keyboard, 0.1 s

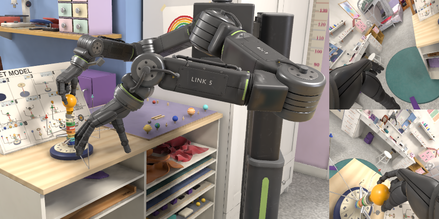R -320 330 1272, 0 100 0, -76 0 -65, 19, tips -6 16 104, 30 58 105, 5 38 59, -8 35 52, -18 34 48. L -124 309 776, 0 100 0, 100 0 3, 81, tips 13 10 103, 18 -89 104, 3 -90 105, -11 -90 102, -24 -88 86. Base. Camera 525, 1 27 96, 100 -2 0

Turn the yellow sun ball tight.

R> x16 thumb 2 -1 0
